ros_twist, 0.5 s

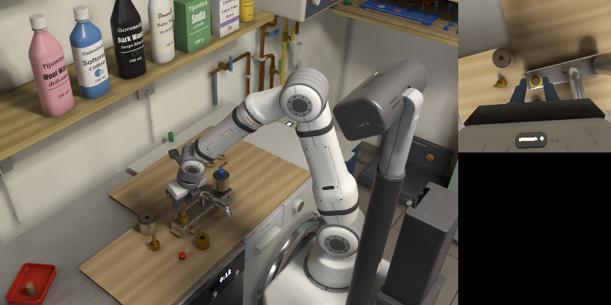R 510 138 119, 32 -4 -95, -15 -99 -1, 34. Base. Camera -306 886 1147, 51 -61 -61, -77 -64 0

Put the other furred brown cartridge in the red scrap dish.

twist: {linear: {x: 0.001, y: -0.002, z: -0.047}, angular: {x: 0.00, y: -0.01, z: 0.00}}
gripper: {position: 0.034}
cmd_vel: {linear: {x: 0.000, y: 0.000}, angular: {z: 0.000}}
